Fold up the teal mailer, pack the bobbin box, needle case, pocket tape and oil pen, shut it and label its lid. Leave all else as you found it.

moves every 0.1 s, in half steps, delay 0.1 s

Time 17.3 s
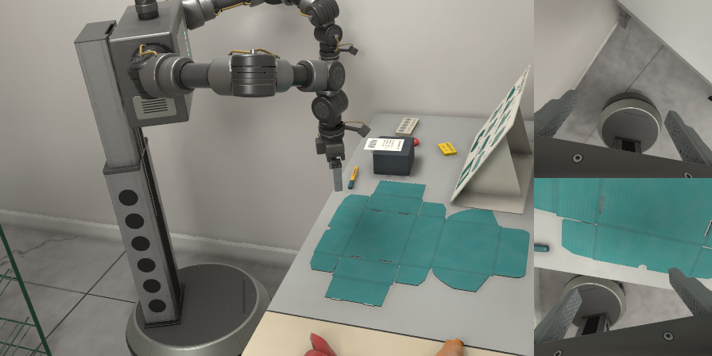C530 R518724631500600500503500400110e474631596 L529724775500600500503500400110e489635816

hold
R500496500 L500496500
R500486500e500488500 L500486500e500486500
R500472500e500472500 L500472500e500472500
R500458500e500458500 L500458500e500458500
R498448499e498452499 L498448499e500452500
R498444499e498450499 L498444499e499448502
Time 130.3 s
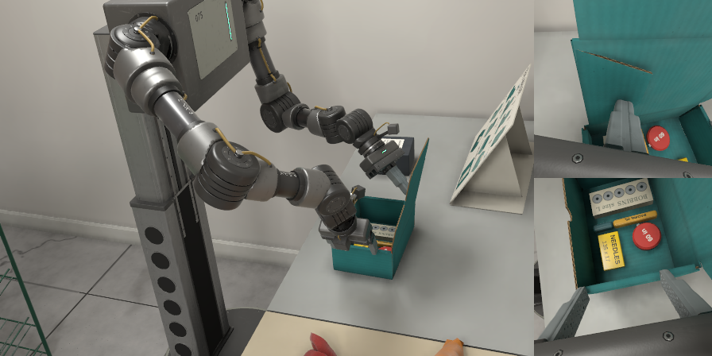C530 R523738569521586547591500459089e462646511 L562722600553564445428500431000e486698691

hold
hold
hold
L481502516
R498522499 L455502541
R499510497 L435504569
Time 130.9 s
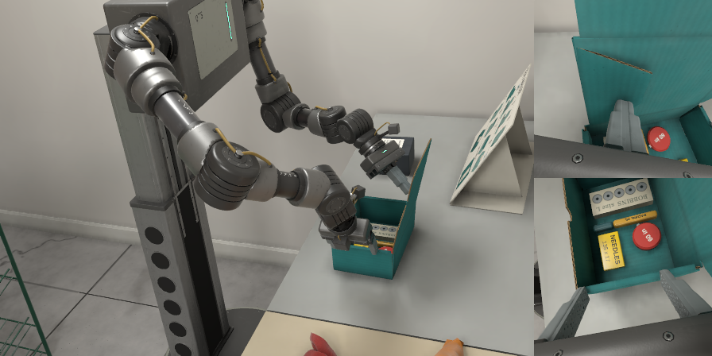C530 R523738569521586547591500459089e462646511 L561721602553564445428500431000e486698691

R498496493497502501460 L435504582502502501540
R502478473501516496460e471484474 L445506567511518500540e490500588
R505462448506534489460 L453506544521538501540e546486575
R508456428508544486460 L465508531529550502540e593474554
R515464422509542486460 L480514529528554504540e615466531
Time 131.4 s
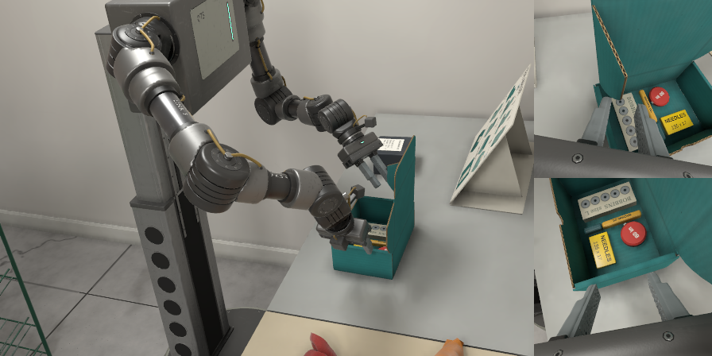C530 R523733563531584545585497447053e457644507 L547722616545569443418506443038e481699710

R522470419511538487460 L494520528528554504540e631454520
R533470414515542484468 L506526530527558508531e638442509
R546466408520548480500 L510530530526568510500e634434497
R553468424523548479500 L510534523524576511500e632422490
R556474459520544480500 L508538514520578514500e627412480
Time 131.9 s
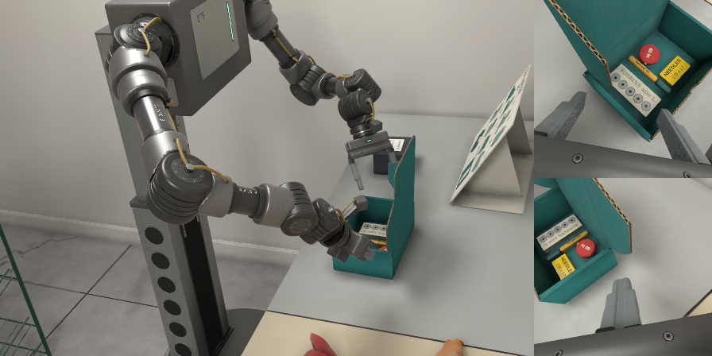C530 R531725543556573538559496420000e440643499 L546727622514582445401510490090e509688715

R546482492516532485500 L506538507515572512500e614412471
R528492506 L504536501508562512500e590424461
L500526500505544508500e558448464
L500512500502522505500e530472477
hold
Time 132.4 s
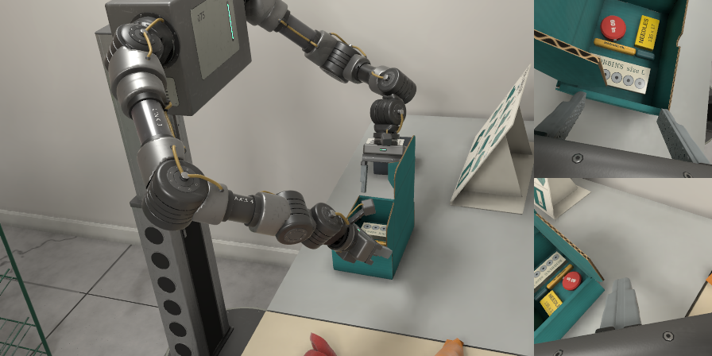C530 R538722540568565534544500410000e437647500 L547735623481587454408501539090e532671709

hold
hold
R502500501
hold
L500502500
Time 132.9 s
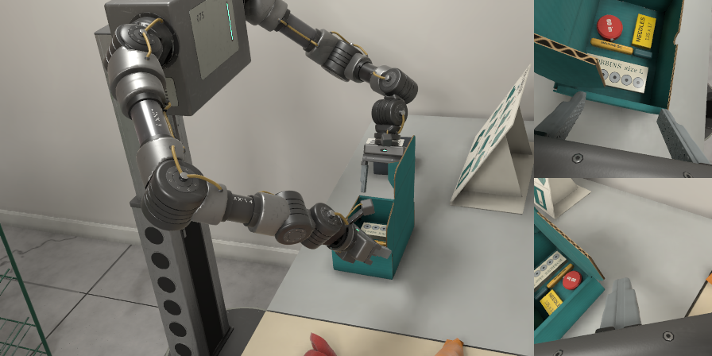C530 R538722540568565534544500410000e437647500 L547735623480587454408500540090e534669708

R500500500
hold
hold
hold
R506500507 L497506501500502500500
R511500511 L496512500
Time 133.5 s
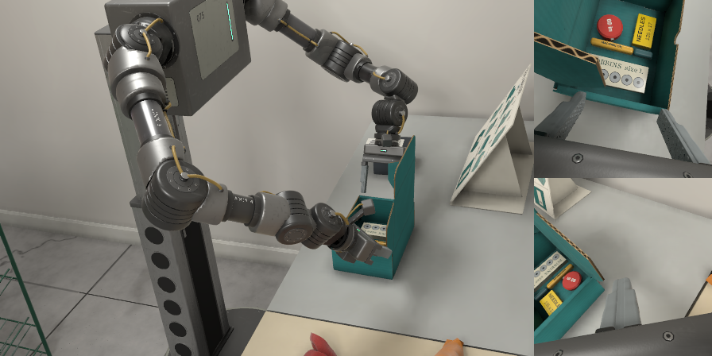C530 R538722540568565534544500410000e438647500 L547735623480587454408500540090e534670708

R514500514 L496516500
R515500516 L500516500
R515500516501502498500 L500518500
R511500517 L502522501
R494502517 L502524501
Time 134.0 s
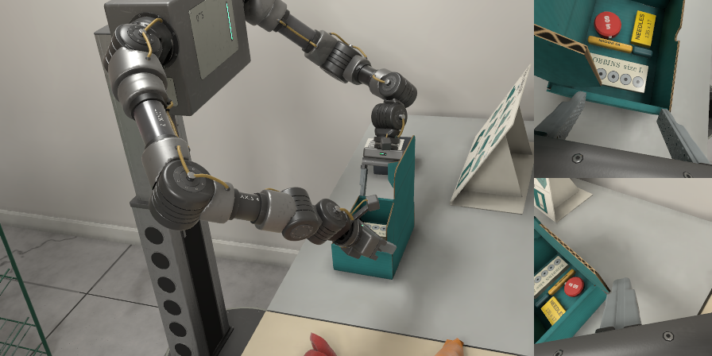C530 R541722544569564533544500410000e441648502 L546738623479586454409500541090e533670707

R475500520500502500500
R461502528499504502500
R457502541500506500500
R462502554502506501500
R473500567502506501500
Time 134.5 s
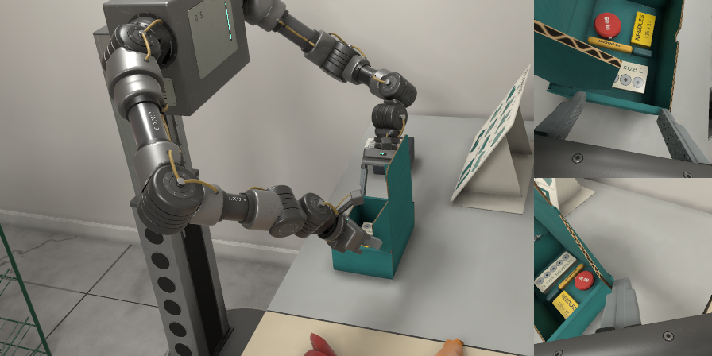C530 R533722550570564530540499409000e436650501 L546738623479586453409500541090e533670707

R491498569502506501500e508520514
R506498569500508500500e521522519
R520500565500516500500e532532529
R532500561502524501500e539542538
R545500551502532501500e544546547
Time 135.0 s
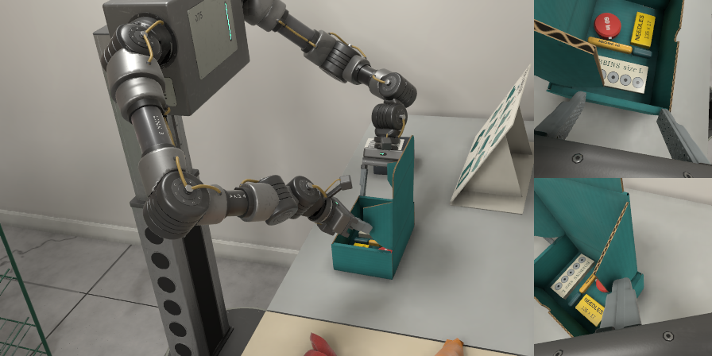C530 R532721566573564524532499405000e437655505 L546738623479586453409500541090e533670707

R553500541500536500500e548546553
R555502529500536500500e548540555
R557502519500534500500
R554504505500528500500
R548504499500522500500
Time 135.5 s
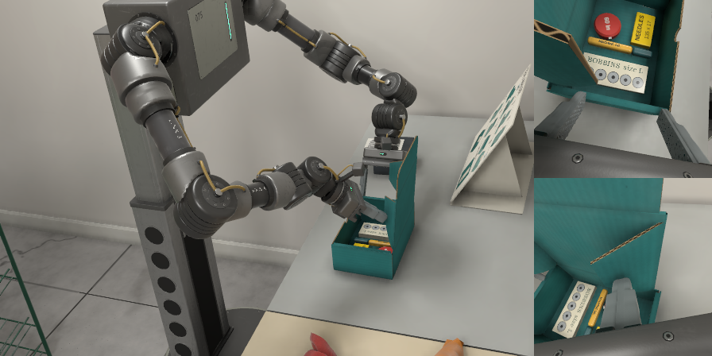C530 R543721574577564503505500400000e448665517 L546738623479586453409500541090e533670707

R545506489500514500500
R541506488
R530506490
hold
R508504497
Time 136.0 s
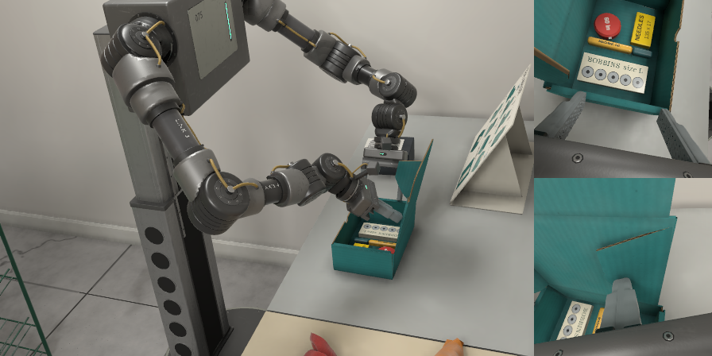C530 R551722572577564497496500400000e454668522 L546738623479586453409500541090e533670707

hold
hold
R475502503
R441502508e465500478
R406504501e444500466
R399498496498496499540e440494462
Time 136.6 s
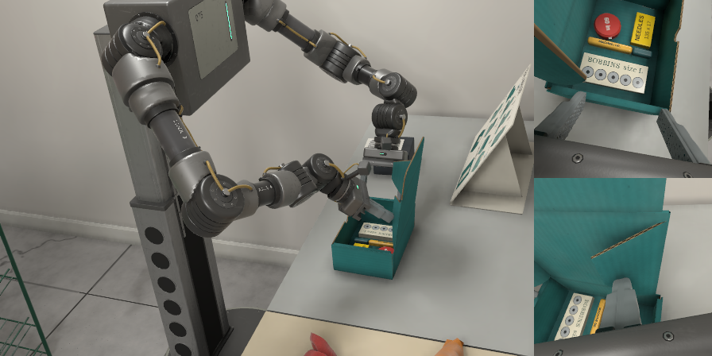C530 R543721573577564497496500400000e451668521 L546738623479586453409500541090e533670707

R429464514479476494540
R471424538460454487540
R513392545446444479540
R536382535442444478540e547444477
R552380520443448476533e555428474
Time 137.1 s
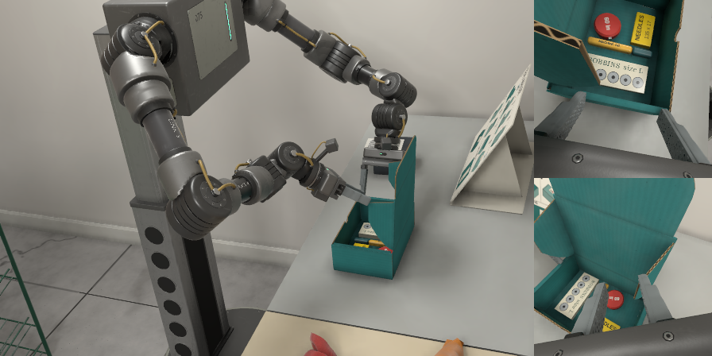C530 R532706579583556504523473406046e446663514 L546738623479586453409500541090e533670707

R565378510443452474500
R573386506446456473500
R580392505444458472500
R589402502437460468500e550430493
R592420501434462464500e544446502
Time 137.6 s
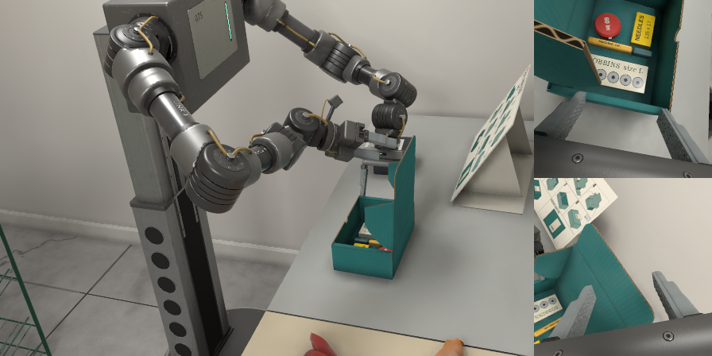C530 R548678582590541514541428444072e458645509 L546738623479586453409500541090e533670707

R580450498439466464500e531470508
R563478496447472469500
R536498495467484479500
hold
hold
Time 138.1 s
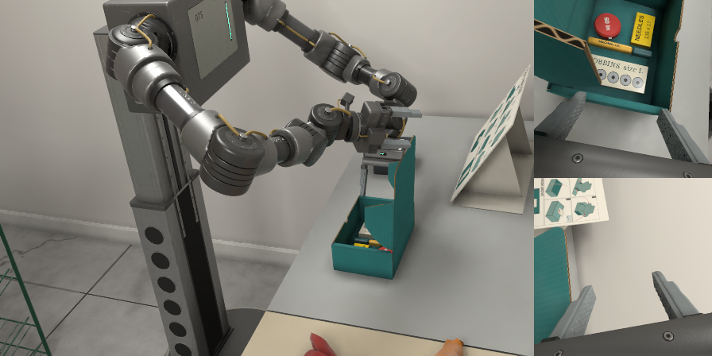C530 R562668582595525521528405488072e465638510 L546738623479586453409500541090e533670707

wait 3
R507504498
R508506497
R508508497
hold
R507504498
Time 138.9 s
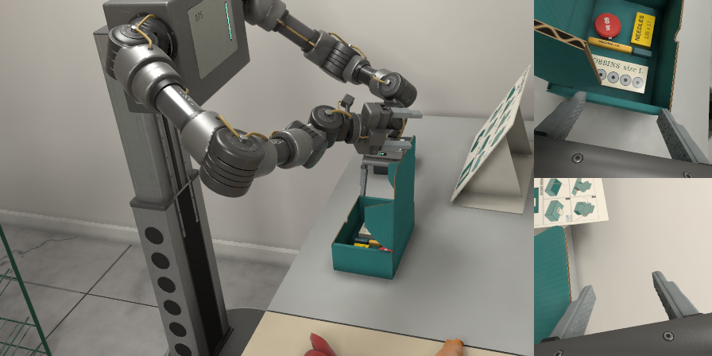C530 R562669581595525521528405487072e465639510 L546738623479586453409500541090e533670707

hold
hold
R508518497499500502500
R511532493
R510534495
R505524498
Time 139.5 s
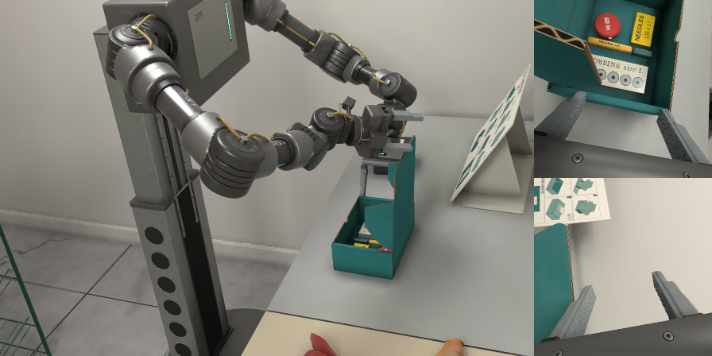C530 R563671581595525520528405488072e465640511 L546738623479586453409500541090e533670707

R495512502
R488508504
R483506506
R483508506
R487510506
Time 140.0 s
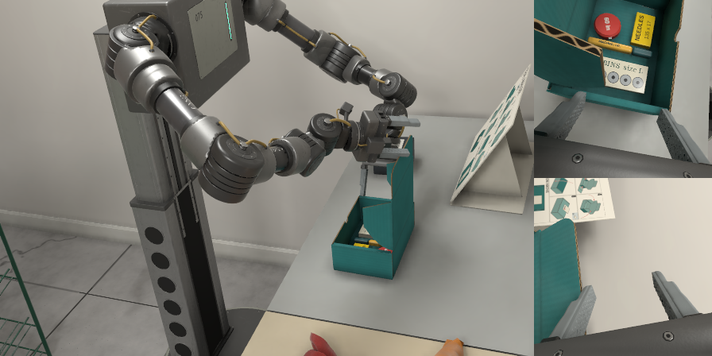C530 R560674582595525520528405488072e464643511 L546738623479586453409500541090e533670707

R490512505
R494516504
R495520502
R497522501
R500528500500498504500e499504502
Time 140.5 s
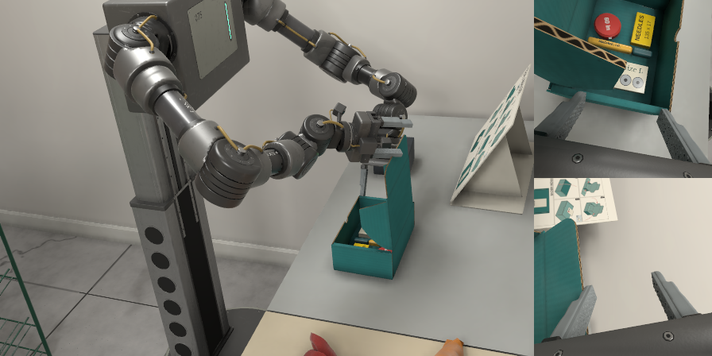C530 R557675584595525520528405487070e463645511 L546738623479586453409500541090e533670707

R499536502503498510500e503496499
R492546503504500517500
R472560513507500520500
R454572521507500522500
R449582521509500527500
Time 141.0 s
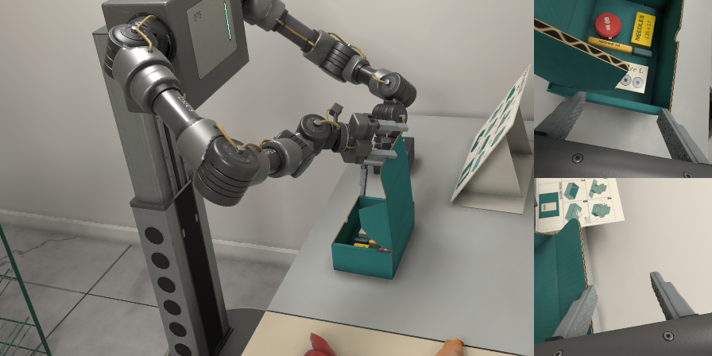C530 R553678585593530522534407484068e462644511 L546738623479586453409500541090e533670707

R459564519515500534500
R476560512519498541500e523456491
R494556504520500548500
R508554497520500548500
R510552495519500546494
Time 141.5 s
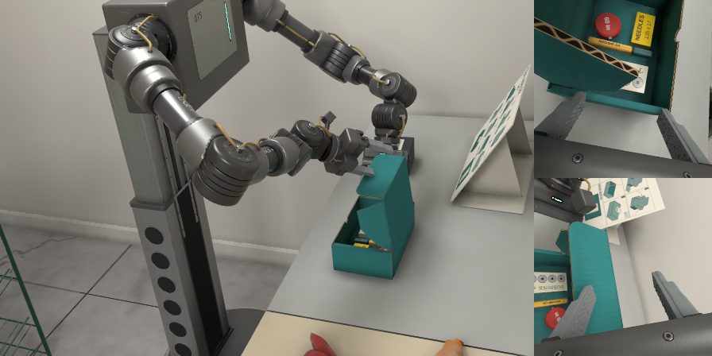C530 R544693590581552527558423474072e464641510 L546738623479586453409500541090e533670707

R501554498516500538500
R488552504512500530484
R475552510507500520500
R472544513502500511500
R479530509
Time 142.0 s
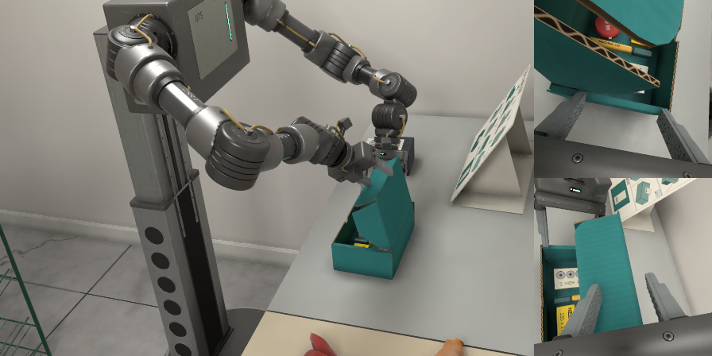C530 R542704590564568535577445466055e468637511 L546738623479586453409500541090e533671707

R492516503
Re504496501
hold
hold
hold
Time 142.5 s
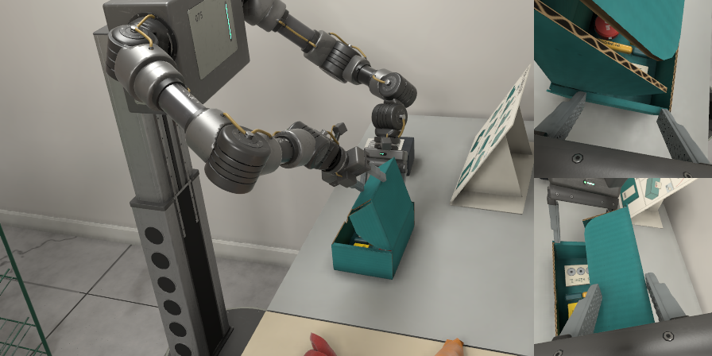C530 R538707592563570535578447466056e468638512 L546738623479586453409500541090e533670707

R492528503506500517497
R479550511515500534500
R474566512519500546500
R477570509518500543495
R482564508506500513500
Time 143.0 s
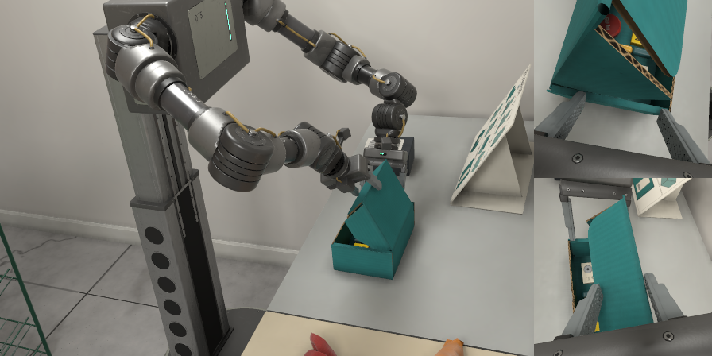C530 R535714594550576541585464462053e470639513 L546738623479586453409500541090e533670707

R484556509491500479500
R485548507483500461500e456566503
R487544506481500459500e454568508
R490542503484502464500
R493538502484502468500
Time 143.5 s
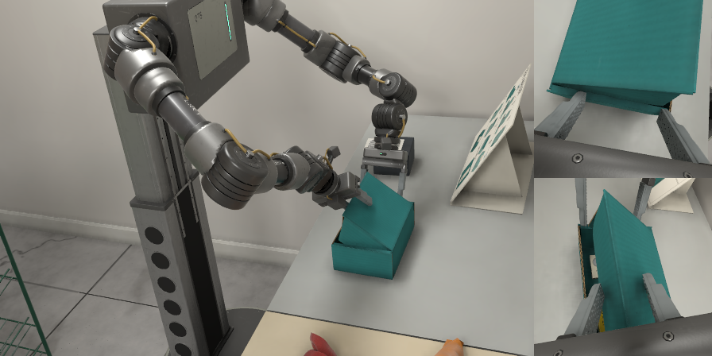C530 R530725596558572538581453465050e464650515 L546738623479586453409500541090e533670707

R498530499488502476500
R501522498492500486505
R500512500506500513500
R497506501519500541514
R497502501524502556500e553438490
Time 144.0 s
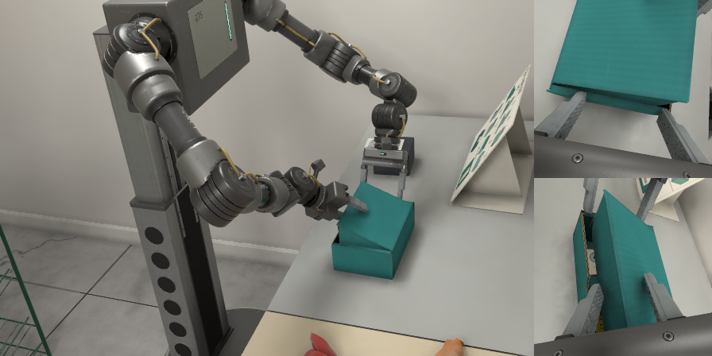C530 R527731597568566533574440468056e458659518 L546738623479586453409500541090e533670707

R488506504525500559513
R485512505517500545500
R485518505510500530500
R488528504504500512500
R493532502500500500500
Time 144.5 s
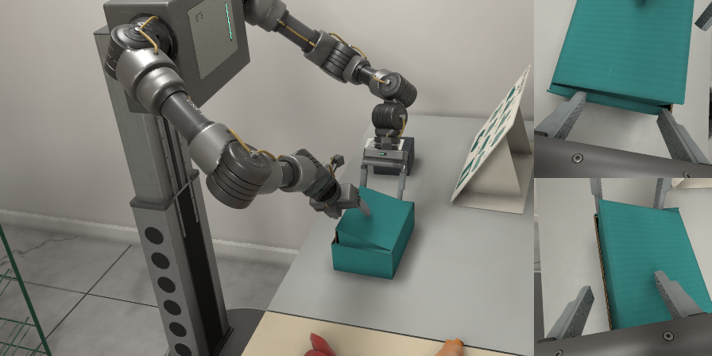C530 R524733598541580545589477461077e467650517 L546738623479586453409500541090e533671707

R497534501497500492500
R500532500495500492500
R503526499
R504518500 L501520503
R505510498 L502508501
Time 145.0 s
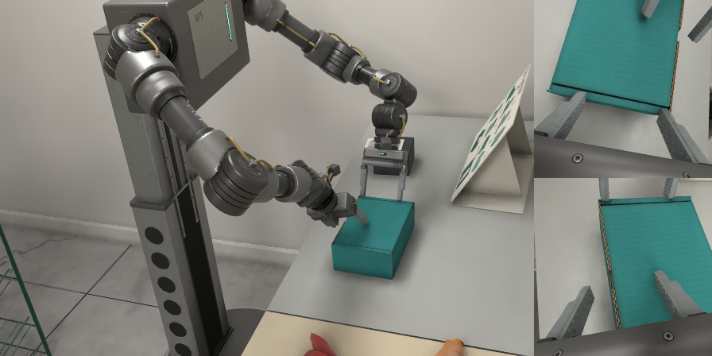C530 R523739598544579543588473461077e465655519 L546738623479586453409500541090e533670707

L501496503503498497500
R504498500 L503486514495498485500
R503482499 L505478532485496471460
R503452499e512466485 L501476565478494457460
R502424501e515450478 L494478590476492450460
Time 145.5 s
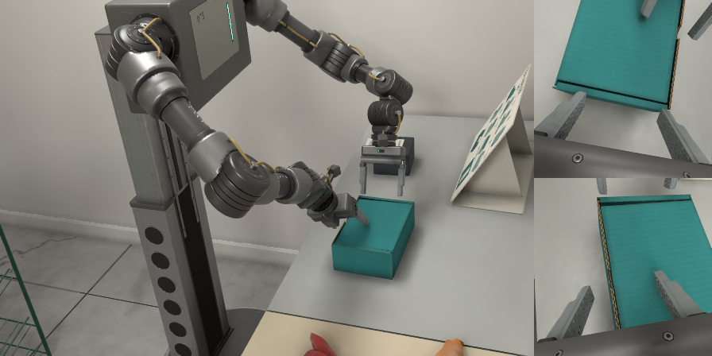C530 R523739598544579543588473461077e464655519 L547736625487586450409509540090e531672715

R508422490502510505500 L488484611477492448460
R520440476503520510460 L483488618478492451465
R543466448504530512460 L482494621482492452500
R563486425505534515460 L482498621484492453500
R570504411505534515460e508478495 L481502623485492454500
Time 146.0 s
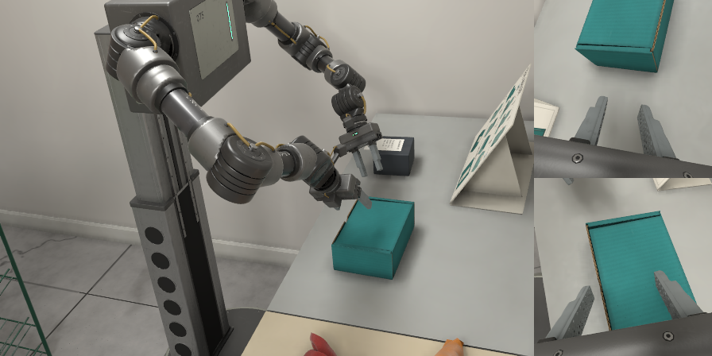C530 R527724594544581539584477451071e467645514 L544732650523574436419550529032e508672754

R571510409504532512460e510480497 L480504625485490454500
R562508421503528510460 L481506628488488453500
R549502437503524508472 L481508628489486451500
R529502464 L485510625489486449500
R512502485 L489514620491484445500
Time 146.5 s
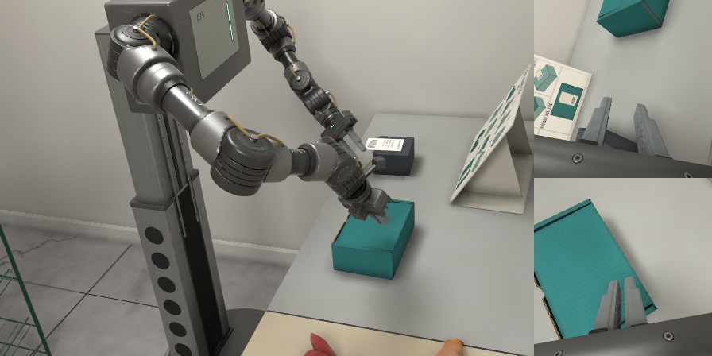C530 R543725574545584531571488431000e469641514 L539733679552553433441579517030e482663776

L495518609490480441500
R500500500 L500520596491476439500
L507520567493478444500
R500500500500502500500 L511518534496480454500
L511512511496488471500
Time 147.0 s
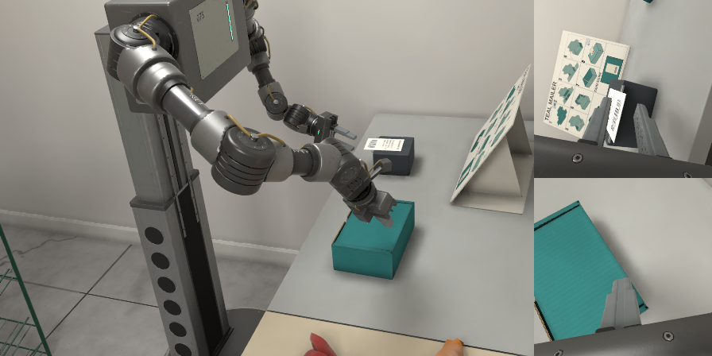C530 R544725573545584530569488429000e470641514 L538736703578518440481598504030e462670772

R500502500 L506506502499494487500
hold
hold
hold
L498502499
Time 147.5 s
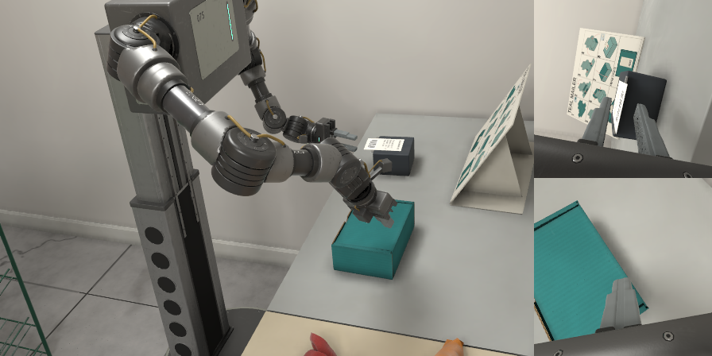C530 R544725573545584530569488428000e469641514 L540738705583506444494600502030e458677765

hold
R496498499
R496498500
R496498500
hold
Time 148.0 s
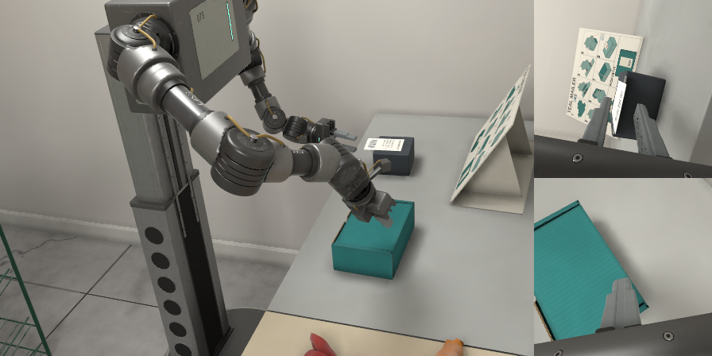C530 R544725573545584530569488428000e469641514 L540738705583507444494600502030e458677765

hold
R500500500
L503500499
L517500494498500499500
L537502488499500497500
L546504485500500496500
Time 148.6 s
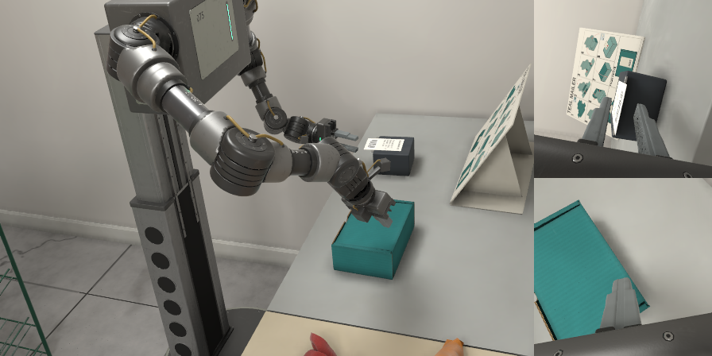C530 R544725573545584530569488428000e469641514 L541738704583506444494600502030e459677765

L546504485500500496500
L532504489499500497500
L520502493
L508500497
L503500499
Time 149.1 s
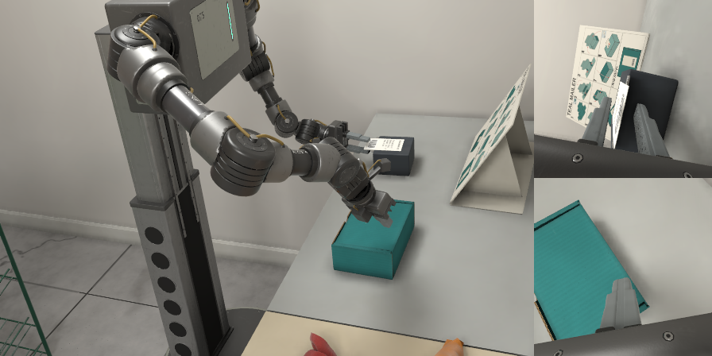C530 R544725573545584530569488428000e469641514 L550739701583504444497600501030e464681760

hold
L500500500500500500470
L500500500
hold
hold
hold
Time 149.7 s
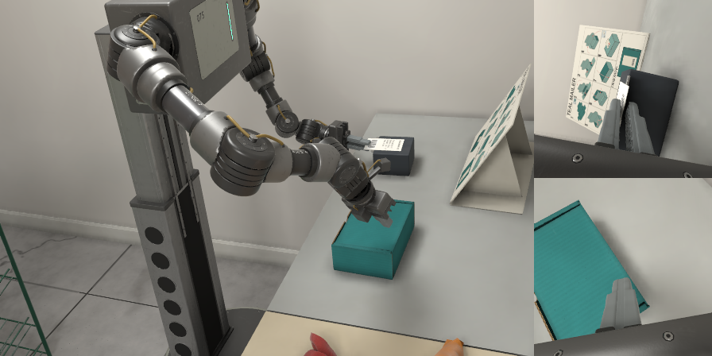C530 R544725573545584530569488428000e469641514 L550739701583503444497600501002e464681760

hold
L500500500
L500492500
L497478501
L496462500
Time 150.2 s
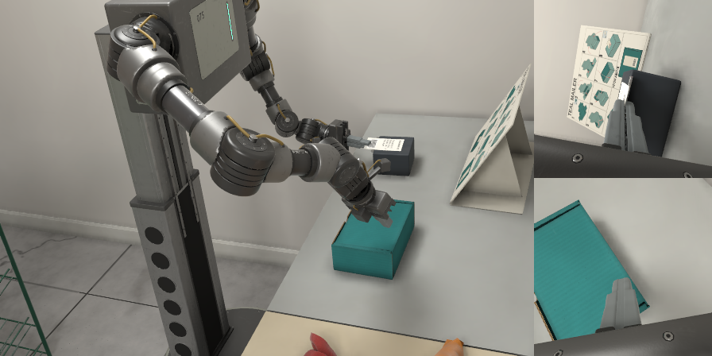C530 R544725573545584530569488428000e469641514 L550738701583503444497600501000e464681761

L495454502501500503500
L495450502
L496458500
L498474499
hold
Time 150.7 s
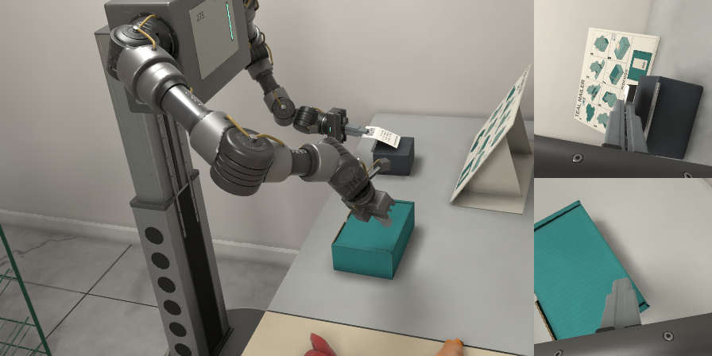C530 R544725573545584530569488428000e469641514 L549727701583505444495600502000e464674768

hold
hold
L493496474500502500500
L487490444500504500500
L480490407500504500500
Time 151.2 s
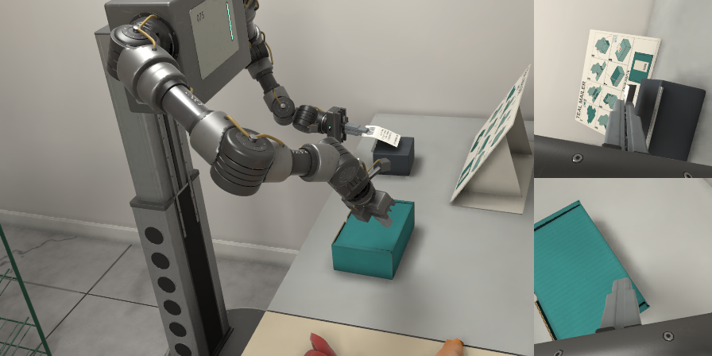C530 R544725573545584530569488428000e469641514 L548726699583505444495600502000e464674769

L474492388500504500500
L470496375
L470496375500504500500
L471498378e497548435
L471498378500504500500
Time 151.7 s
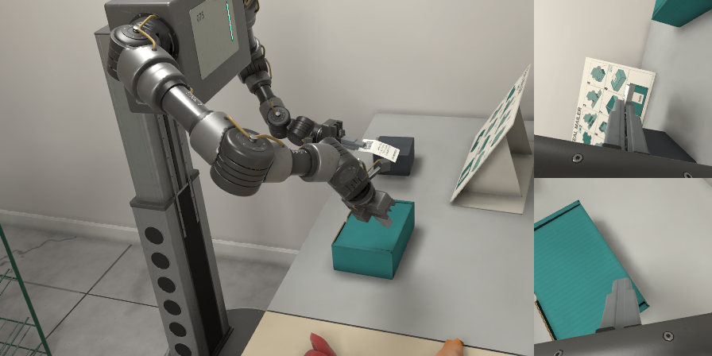C530 R544725573545584530569488428000e469641514 L542725671581505441495600502000e462683758

L471500378
L471498378
L470500375500502500500
L470500377500504500500
L470500375
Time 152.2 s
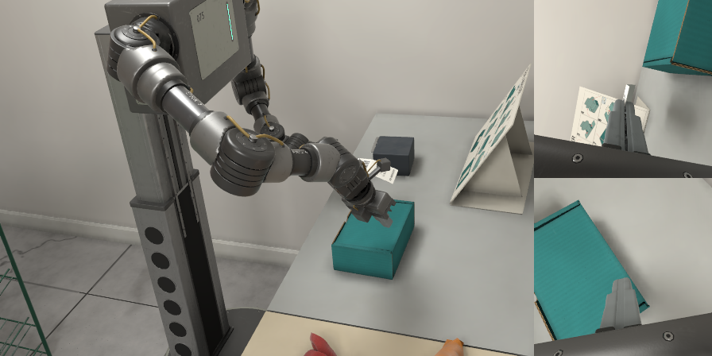C530 R544725573545584530569488428000e469641514 L536725642580505440496600502000e460694739

L472500376
L472500376499502502500
L470498375499504502500
L470498377
L472498382502504501500
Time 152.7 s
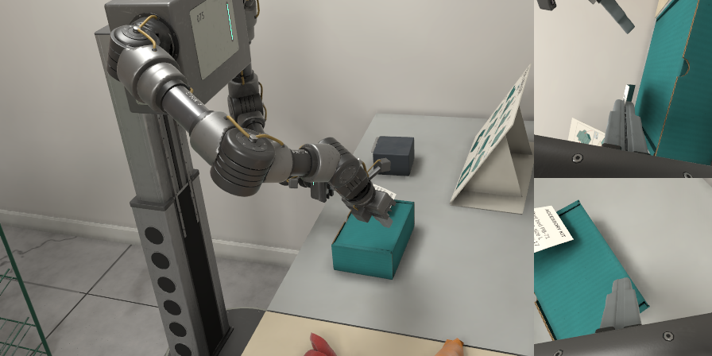C530 R544725573545584530569488428000e469641514 L529725612579505438495600501000e457700714

L475500396
R502500505 L482502418
R513500528 L489514451501502503500
R526502557 L496528481502502505500
R535506577e550512553 L500538500502500505500
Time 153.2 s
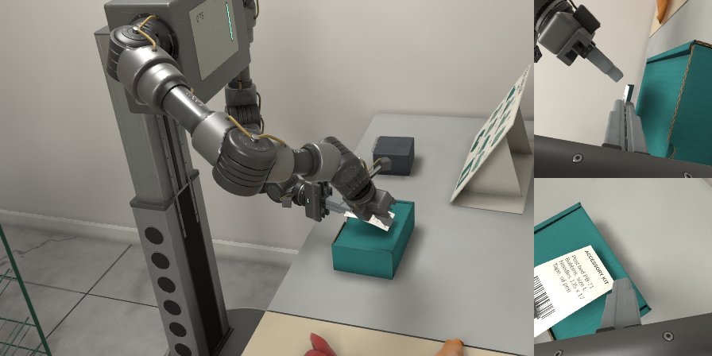C530 R545725575545584530569489428000e470641515 L524726591577506437495600503000e456700693

R537514578e549514557 L503538503502500505500
R527534557e534524551 L501532503502500505500
R513554533e516536542 L500524500
R504552512 L499514497
R501536503
